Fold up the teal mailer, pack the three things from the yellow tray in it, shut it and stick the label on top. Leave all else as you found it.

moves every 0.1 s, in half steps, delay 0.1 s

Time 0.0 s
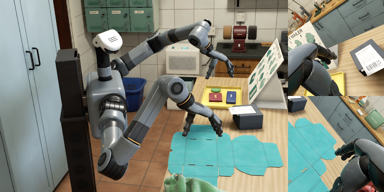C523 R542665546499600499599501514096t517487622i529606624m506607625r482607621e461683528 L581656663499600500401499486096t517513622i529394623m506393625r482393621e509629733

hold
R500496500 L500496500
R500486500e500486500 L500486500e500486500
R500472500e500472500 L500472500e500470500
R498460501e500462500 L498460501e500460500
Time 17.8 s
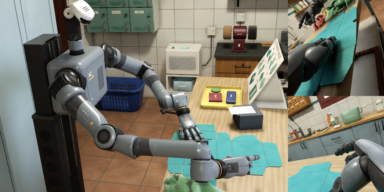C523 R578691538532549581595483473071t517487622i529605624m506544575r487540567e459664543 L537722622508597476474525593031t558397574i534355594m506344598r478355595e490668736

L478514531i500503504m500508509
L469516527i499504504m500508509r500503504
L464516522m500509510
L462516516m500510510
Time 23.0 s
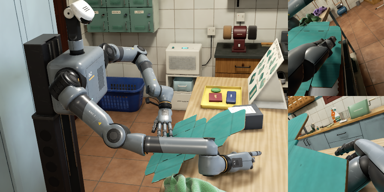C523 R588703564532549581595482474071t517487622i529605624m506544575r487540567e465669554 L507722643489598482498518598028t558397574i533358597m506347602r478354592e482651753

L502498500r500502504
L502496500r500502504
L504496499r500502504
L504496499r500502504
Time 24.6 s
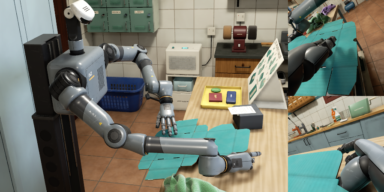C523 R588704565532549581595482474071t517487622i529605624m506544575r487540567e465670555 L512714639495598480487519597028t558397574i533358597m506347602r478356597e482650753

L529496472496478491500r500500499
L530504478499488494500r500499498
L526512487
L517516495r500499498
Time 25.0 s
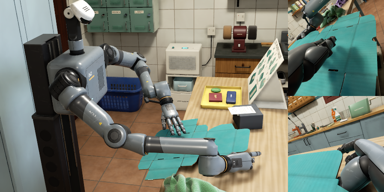C523 R588704565532549581595482474071t517487622i529605623m506544575r487540567e465670555 L518713633505598479473522594028t558397574i533358597m506347602r478357599e481661750

L505516497r500498497
L500516500
L500514500r500497497
L500510500r500498497
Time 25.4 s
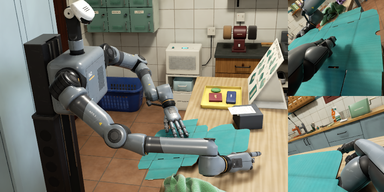C523 R588704565532549581595482474071t517487622i529605624m506544575r487540567e465670555 L521716632506598479473522594028t558397574i533358597m506347602r478358600e481663748

hold
Lr500501500
Lr500500499
L500502500
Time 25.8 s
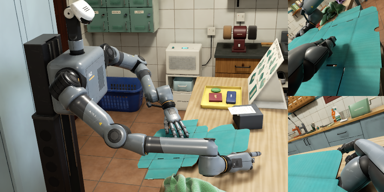C523 R588704565532549581595482474071t517487622i529605624m506544575r487540567e465670555 L521718632506597478473522594028t558397574i533358597m506347601r478355596e481663748

L500506500r500501501
L500512500r500501501
L500516500
L500516500m500501501
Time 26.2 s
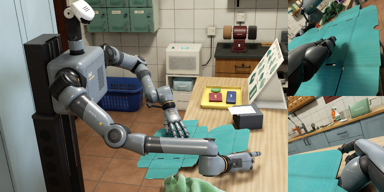C523 R588704565532549581595482474071t517487622i529605624m506544575r487540567e465670555 L521719632506597478473523594028t558397574i533358597m506346600r478355595e481664748

L498518500
L498520502m500503503
L498522502m500504504
Rt501500500 L498524500
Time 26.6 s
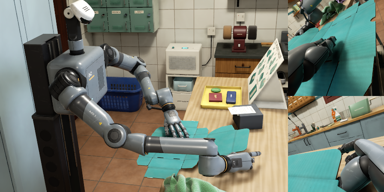C523 R588704566532549581595482474071t517487622i529605624m506544575r487540567e465670555 L521721632507597477473524593030t558397574i533357595m506344598r478354594e480666748

L498526500m500504505
L498526502m500504505r500502503
L498524502r500503504
Lm500506507r500502504
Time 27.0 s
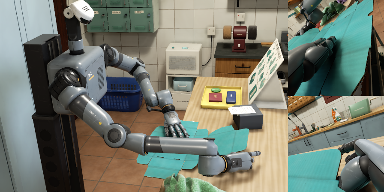C523 R588704566532549581595482474071t517487622i529605624m506544575r487540567e465670556 L521722632507596474474527593032t558397574i534354592m506343596r478353593e479667748

Lm500506508r500503505
Li499505506m500507509r501505507
L498520500m500508510r501507508
L498524500i499505507m500509511r501507508
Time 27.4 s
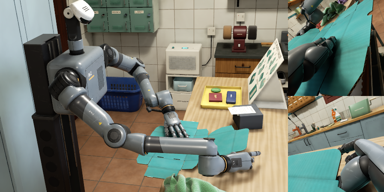C523 R588704566532549581595482474071t517487622i529605624m506544575r487540567e465670556 L521723632508596473474528592032t558397574i534354592m506343596r478353593e478667748

L498530502i499505507m500510511r501507508
L497536505i499507508m500511512
L496538503i499506507m500512513
L497538505r501508508
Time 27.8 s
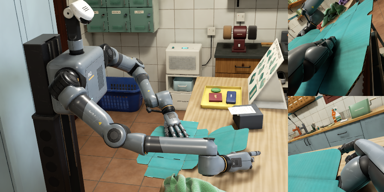C523 R588704566532549581595482474071t517487622i529605624m506544575r487540567e465670556 L521723631509595472474530592031t558397574i534354593m506343597r478353594e478668748

L497540505i499508509r501508509
L497540505i499509510m500513514
L497542507r501509510
L497542507i499510511m500514515
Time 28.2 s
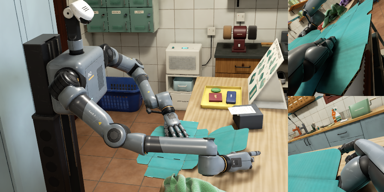C523 R587704566532549581595482474071t517487622i529605624m506544575r487540567e465670556 L521724631509595470474532591031t558397574i534354592m506343597r478353594e477668748

Rt501500499 Lt501500500i499511512r501510510
Lm500515516r501510511
Lt499500500i498512513m500516516r501511511
Lt499500500m500516517
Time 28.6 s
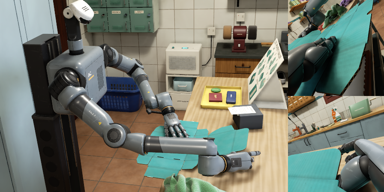C523 R587704566532549581595482474071t517487621i529605624m506544575r487540567e465670556 L521724631510595469474533591031t558397574i534355593m506344597r478354594e477669748

Rt501499499 L495544507i498513513m500517517r501511512
Rt501497498 L495546507t501500500i498513514m500517517r501511512
Rt500496498 Li498514514m500518518r501511512
Lm500519518
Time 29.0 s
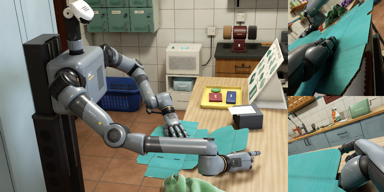C523 R587704566532549581595482474072t517486620i529605624m506544575r487540567e465670555 L521723631510594468474533591030t558397574i534356594m506345599r478355596e477669748

Lm500519518r501510510
L496548509i498514514
Lm500519518
R501496496e491500487 Li498514514r501511510
R499478494500500502500 Li498515514m500520518
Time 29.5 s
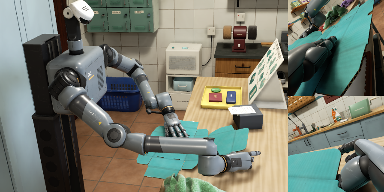C523 R587704566532549581595482474074t517484619i529605624m506544575r487540567e465670556 L521723630510594468474534591029t559397574i533356595m506346600r478356597e476669748

R493462493501500504500 Lm500519518
R486452493502498508500
R482446493502496510500 Lm500520517r501511510
R475444495502496510500 Lm500519517
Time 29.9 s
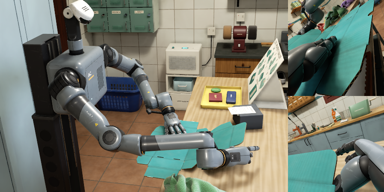C523 R585696565530549582595485474075t517483619i529605624m506544575r487540567e460670550 L521723630510594467475534590028t559397574i533357596m506346601r478357597e477669748

R465442497504496511500
R456446503505494513500 Lm500520517r501509509
R451448508500494512500
R445454513496496511500
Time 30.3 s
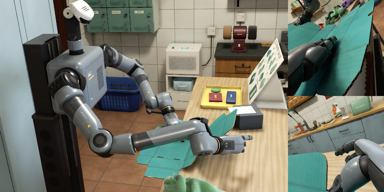C523 R576683564523550583597494477074t516484619i529605624m506544575r487540567e452669541 L521723630510594467475534590028t559397574i533357597m506347601r478357598e477669748

R438462516492496512500e446486456 Lr501510510
R433472520486496511500
R431488520481498508500 Lr501509509
R431504522479500506500
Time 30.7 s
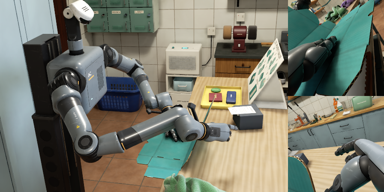C523 R562675568518558580598499478073t517486620i529605623m506544575r487540567e440667532 L521723630510594467475534590028t559397574i533357597m506347601r478357598e477669748

R435520521477502507500
R438532518473506509500
R446538515471508510500t499498499 Lr501508509
R455538511469508510500
